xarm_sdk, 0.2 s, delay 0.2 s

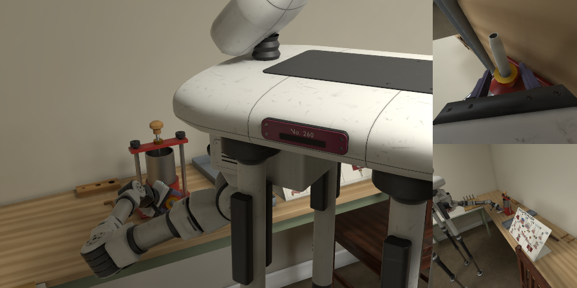R 740 -320 53, 6 -84 -54, 31 53 -79, 60. Base. Camera -330 824 894, 56 -74 -38, -81 -59 -5
arm.set_servo_cartesian([740.5, -319.8, 53.3, -124.5, 16.7, 172.8])
arm.set_gripper_position(462)
base.move(0.0, 0.0, 0.0)

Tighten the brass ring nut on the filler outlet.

arm.set_servo_cartesian([740.7, -319.8, 52.7, -110.0, 10.3, 176.1])
arm.set_gripper_position(275)
